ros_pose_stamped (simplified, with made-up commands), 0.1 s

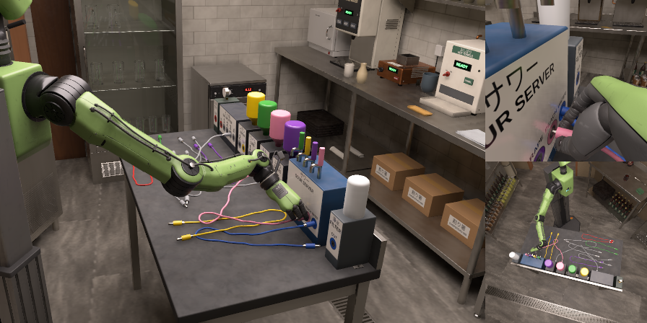R 385 -734 75, 32 -44 -84, -77 -64 4, 3, tips 15 34 124, 18 59 126, 6 45 63, -10 43 55. Base. Camera -880 -890 845, 87 24 -42, 29 -96 4
pose: {position: {x: 0.3854, y: -0.7340, z: 0.0752}, orientation: {x: 0.871, y: -0.400, z: 0.249, w: 0.138}}
gripper: {position: 0.0026}
thumb: {thumb_x: 0.0146, thumb_y: 0.0344, thumb_z: 0.1238}
index: {index_x: 0.0182, index_y: 0.0592, index_z: 0.1262}
middle: {middle_x: 0.0064, middle_y: 0.0450, middle_z: 0.0629}
ring: {ring_x: -0.0099, ring_y: 0.0430, ring_z: 0.0554}
base: {forward: 0.0000, left: 0.0000, turn_left: 0.000}

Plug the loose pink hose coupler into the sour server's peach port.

pose: {position: {x: 0.3895, y: -0.7356, z: 0.0779}, orientation: {x: 0.869, y: -0.401, z: 0.255, w: 0.133}}
gripper: {position: 0.0003}
thumb: {thumb_x: 0.0185, thumb_y: 0.0614, thumb_z: 0.1128}
index: {index_x: 0.0212, index_y: 0.0302, index_z: 0.1122}
middle: {middle_x: 0.0063, middle_y: 0.0450, middle_z: 0.0628}
ring: {ring_x: -0.0099, ring_y: 0.0423, ring_z: 0.0559}
base: {forward: 0.0001, left: 0.0000, turn_left: 0.000}
